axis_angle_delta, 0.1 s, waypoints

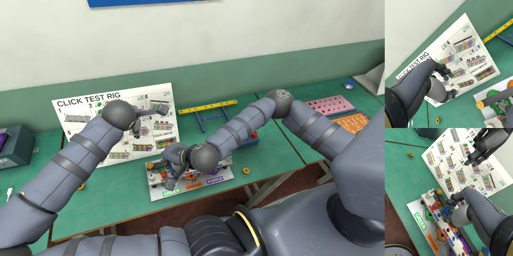R 350 239 134, 1 3 -100, 87 50 3, 15, tips 16 32 124, 24 60 126, 6 62 125, -10 42 56, -22 42 51. L 477 331 222, 0 0 -100, -100 0 0, 32, tips 15 -23 124, 24 -70 125, 6 -70 126, -10 -40 66, -22 -39 59. Base. Camera 64 280 742, 57 -21 -79, -29 -96 5

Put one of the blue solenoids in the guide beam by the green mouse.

right position: 0.0 0.1 -2.9; gripper: 0.0; thumb: 0.1 1.2 -0.3; index: -0.1 -0.7 -0.2; middle: 0.0 -0.4 -0.2; ring: 0.1 -0.1 0.0; little: 0.1 -0.1 0.0
left position: 0.0 0.0 0.0; rotation: 0.57 -0.02 0.82 0.2; gripper: 3.2; thumb: -0.1 0.0 0.0; index: 0.0 -0.1 0.0; middle: 0.0 0.0 -0.1; ring: 0.0 0.0 -0.1; little: 0.1 0.0 -0.1
base: 0.0 0.0 0.0
